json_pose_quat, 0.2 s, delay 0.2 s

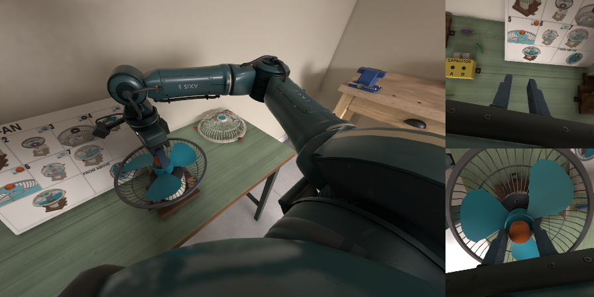R 438 -96 185, 0 -1 -100, 100 5 0, 43. L 484 296 267, 54 -8 -84, -14 -99 0, 27. Base. Head -38 43. Camera 94 -51 507, 57 -45 -69, -62 -78 0
{"right": {"position": [0.438, -0.096, 0.185], "rotation": [0.003, 0.688, 0.725, -0.003], "gripper": 0.043}, "left": {"position": [0.484, 0.296, 0.267], "rotation": [0.020, 0.956, -0.069, 0.285], "gripper": 0.027}, "base": [0.000, 0.000, 0.000], "head": [-0.672, 0.758]}

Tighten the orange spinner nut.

{"right": {"position": [0.439, -0.096, 0.185], "rotation": [0.002, 0.317, 0.948, -0.006]}, "head": [-0.669, 0.756]}
